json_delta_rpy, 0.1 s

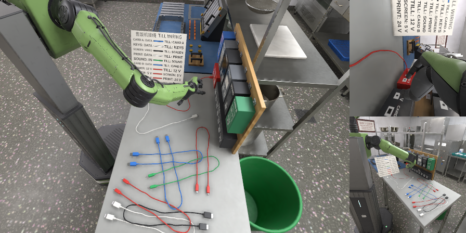R 441 -517 918, 64 -46 -62, 61 79 4, 18, tips 14 23 124, 15 70 125, 6 43 74, -10 40 66. Base. Camera -251 -826 1628, 49 35 -79, 60 -80 2

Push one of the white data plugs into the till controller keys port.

{"arm": {"position": {"x": -11.8, "y": -3.9, "z": -8.1}, "rotation": {"roll": 0.3, "pitch": 0.6, "yaw": 2.5}}}
